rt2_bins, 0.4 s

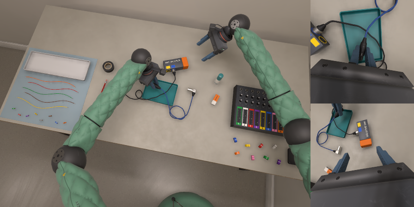R 992 -4 922, -13 60 -79, 98 20 0, 82. L 849 232 832, -20 -28 -94, -82 58 0, 18. Camera 423 226 1843, 31 0 -95, 0 -100 0

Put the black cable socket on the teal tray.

0 128 128 128 128 128 128 66 128 129 112 128 128 128 254
